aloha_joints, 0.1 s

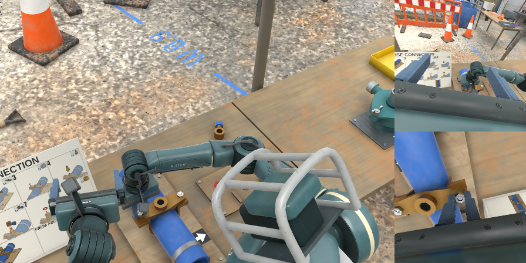R joints 93 -11 -86 61 -90 94 -106, 461 129 150, 0 0 -100, 3 100 0, 18. L joints 25 97 44 125 -73 72 30, 330 291 535, 90 -33 -29, -35 -94 -1, 110. Torso joints 344. Base. Camera -317 457 1327, 58 -39 -71, -54 -84 2
[0.433, 1.698, 0.767, 2.175, -1.267, 1.264, 0.518, 1.00, 1.618, -0.192, -1.497, 1.068, -1.565, 1.644, -1.846, 0.16, 0.344, 0.000, 0.000, 0.000]

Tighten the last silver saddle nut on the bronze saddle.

[0.433, 1.700, 0.767, 2.173, -1.266, 1.264, 0.517, 1.00, 1.607, -0.192, -1.480, 1.066, -1.581, 1.655, -1.412, 0.10, 0.344, 0.000, 0.000, 0.000]
